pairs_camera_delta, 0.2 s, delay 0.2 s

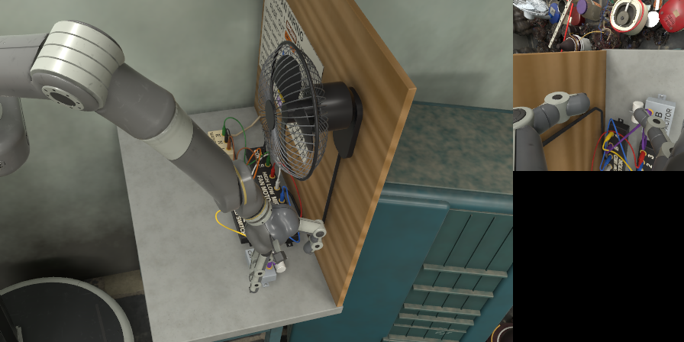R 99 183 1269, 53 56 64, -84 48 27, 121, tips 0 -23 158, 30 125 157, 0 121 160, -30 65 178. Base. Camera 1211, 7 -68 -73

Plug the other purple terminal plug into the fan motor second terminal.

position x=-2 y=+5 z=-7 rotation rx=-0.5 ry=-0.6 rz=-0.3 grip=-1 thumb thumb_x=+0 thumb_y=+0 thumb_z=+0 middle middle_x=+0 middle_y=-1 middle_z=+0 ring ring_x=+0 ring_y=+3 ring_z=+0 | base forward=+0 left=+0 turn_left=+0.0
